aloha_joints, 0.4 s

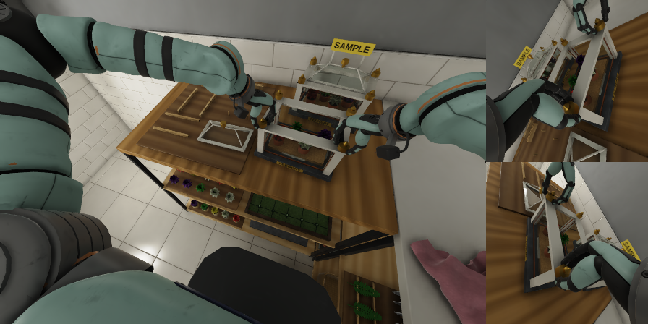R joints 72 60 -48 120 93 -85 58, 485 -102 151, 0 -1 -100, 75 66 -1, 24, tips 11 22 105, 18 59 105, 3 58 105. L joints 108 70 -95 116 93 -49 49, 508 118 150, -1 1 -100, -76 65 1, 24, tips 14 -22 105, 20 -58 105, 5 -58 105. Torso joints 205. Base. Head 20 47. Camera 155 28 494, 50 23 -83, 34 -94 -6
[1.878, 1.218, -1.665, 2.025, 1.625, -0.848, 0.861, 0.29, 0.014, -0.022, 0.105, 0.020, -0.058, 0.105, 0.005, -0.058, 0.105, 1.248, 1.041, -0.836, 2.101, 1.617, -1.491, 1.009, 0.30, 0.011, 0.022, 0.105, 0.018, 0.059, 0.105, 0.003, 0.058, 0.105, 0.205, 0.000, 0.000, 0.000, 0.351, 0.819]

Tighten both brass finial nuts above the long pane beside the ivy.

[2.063, 1.011, -1.803, 2.081, 1.557, -1.430, 2.207, 0.25, 0.013, -0.025, 0.105, 0.020, -0.056, 0.105, 0.006, -0.056, 0.105, 1.216, 0.929, -0.729, 1.774, 2.211, -1.600, -0.099, 0.26, 0.012, 0.025, 0.105, 0.017, 0.055, 0.105, 0.003, 0.055, 0.106, 0.206, 0.000, 0.000, -0.001, 0.348, 0.820]
